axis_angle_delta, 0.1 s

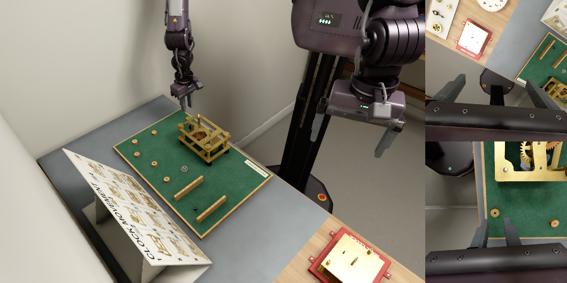R 205 -479 92, 0 0 -100, 94 -34 1, 26. L 540 62 407, 0 0 -100, 0 -100 0, 110. Base. Camera 999 -26 811, -64 -28 -71, -38 92 -2

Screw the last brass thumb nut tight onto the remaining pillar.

right position: -0.3 -0.1 -2.1; rotation: -0.02 0.01 1.00 18.0
left position: 0.0 0.0 0.0
base: 0.0 0.0 0.0
